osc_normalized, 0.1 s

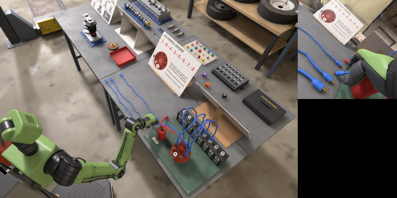R 599 -286 885, 20 -15 -97, 94 -24 23, 16, tips 15 25 124, 15 69 125, 6 43 74, -10 40 66. Base. Camera 10 -635 2113, 49 31 -81, 54 -84 0

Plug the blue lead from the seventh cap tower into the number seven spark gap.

[0.014, -0.001, -0.024, -0.050, 0.001, 0.055, 0.66, 0.000, 0.000, 0.000, 0.000, 0.000, 0.000, 0.000, 0.000, 0.000, 0.000, 0.000, 0.000, 0.000, 0.000, 0.000]
